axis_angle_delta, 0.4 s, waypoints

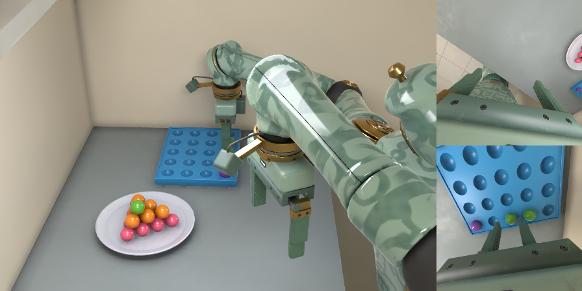R 258 -634 63, 0 0 -100, -42 -91 0, 36. L 406 -66 283, 0 0 -100, 0 -100 0, 110. Base. Camera 704 502 813, -30 -79 -53, -93 36 -1

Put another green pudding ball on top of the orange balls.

right position: -0.3 -0.3 -0.2; rotation: -0.62 0.71 -0.34 0.3
left position: 0.0 0.0 -0.1
base: 0.0 0.0 0.0
